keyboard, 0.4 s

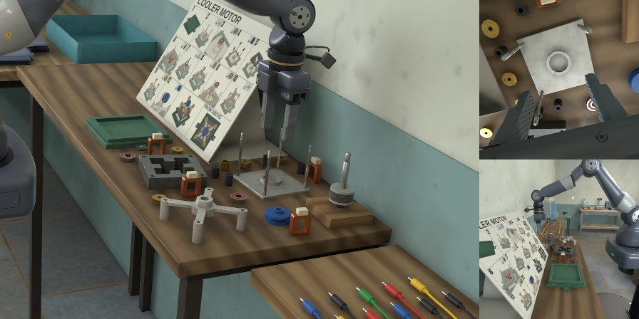R 124 503 1439, 0 100 0, 53 0 -85, 60. Camera 1442, 4 37 93, 99 -10 0

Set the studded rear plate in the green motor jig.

> d1 f6 s1
